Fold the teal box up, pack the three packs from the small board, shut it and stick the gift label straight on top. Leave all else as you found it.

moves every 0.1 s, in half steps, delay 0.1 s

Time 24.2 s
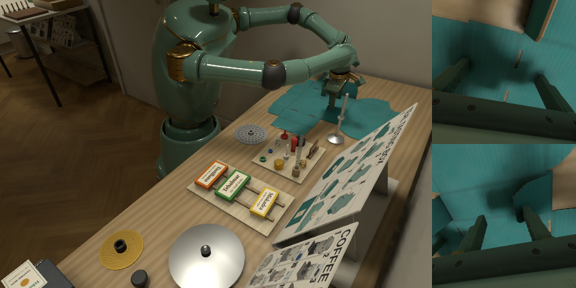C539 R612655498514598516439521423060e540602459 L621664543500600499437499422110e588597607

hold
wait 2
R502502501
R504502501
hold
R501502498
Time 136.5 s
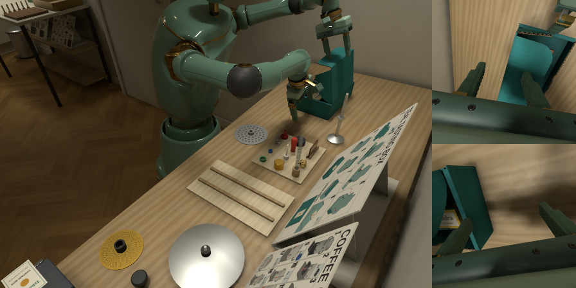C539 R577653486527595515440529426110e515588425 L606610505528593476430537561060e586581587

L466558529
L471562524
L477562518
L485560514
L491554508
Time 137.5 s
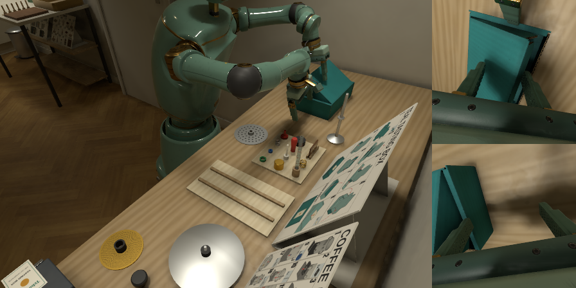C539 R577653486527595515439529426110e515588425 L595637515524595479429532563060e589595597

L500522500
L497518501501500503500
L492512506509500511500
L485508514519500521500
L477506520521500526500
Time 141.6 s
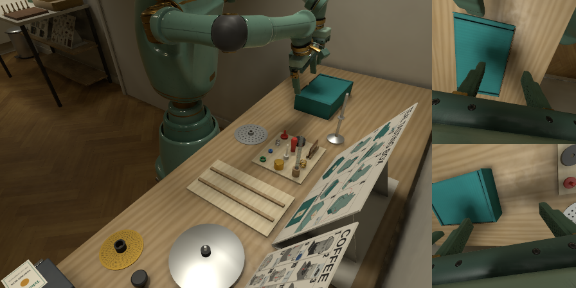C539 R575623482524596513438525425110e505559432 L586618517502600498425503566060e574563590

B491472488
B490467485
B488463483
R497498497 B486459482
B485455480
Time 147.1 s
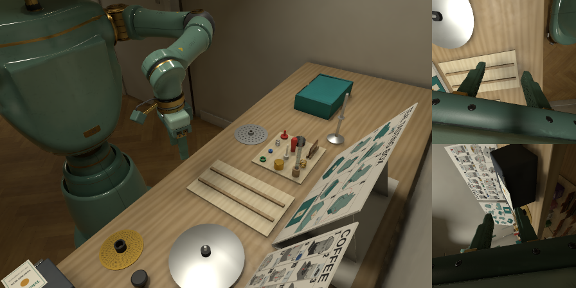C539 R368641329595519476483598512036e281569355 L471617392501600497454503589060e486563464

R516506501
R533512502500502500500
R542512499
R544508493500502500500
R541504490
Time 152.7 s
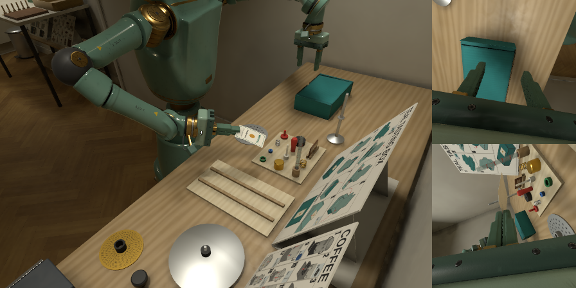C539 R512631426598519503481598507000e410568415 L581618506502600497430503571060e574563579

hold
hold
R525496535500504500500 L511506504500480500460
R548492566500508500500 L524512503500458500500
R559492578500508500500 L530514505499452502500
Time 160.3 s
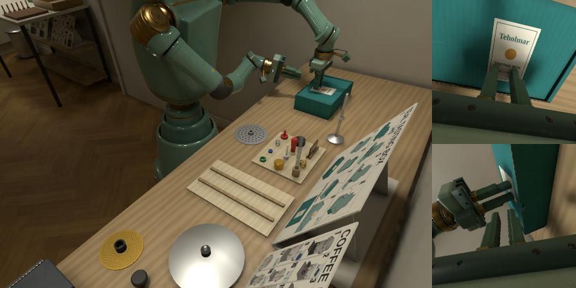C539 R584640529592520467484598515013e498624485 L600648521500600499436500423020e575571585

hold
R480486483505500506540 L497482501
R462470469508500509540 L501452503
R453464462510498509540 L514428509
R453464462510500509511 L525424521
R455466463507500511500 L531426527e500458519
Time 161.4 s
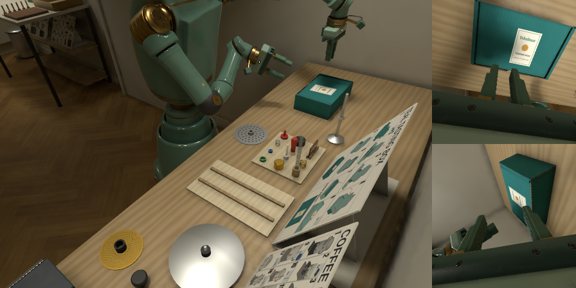C539 R565626514588538472469591527060e488630469 L609618529500600499436500424020e575555592

hold
hold
hold
hold
hold
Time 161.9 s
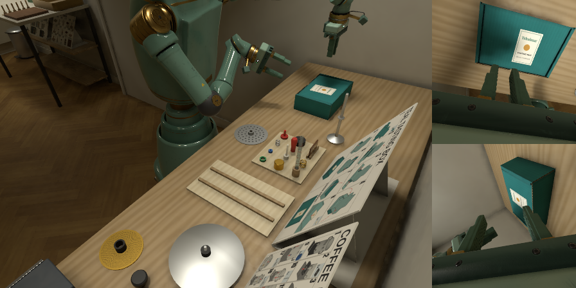C539 R564625513588539472469591528060e488630468 L610617530500600500436500423020e575555592

hold
hold
hold
hold
hold
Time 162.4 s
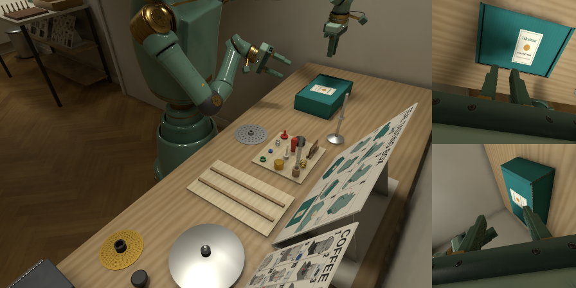C539 R564625513588539472469591528060e488630468 L610617530500600500436500423020e575555592

done
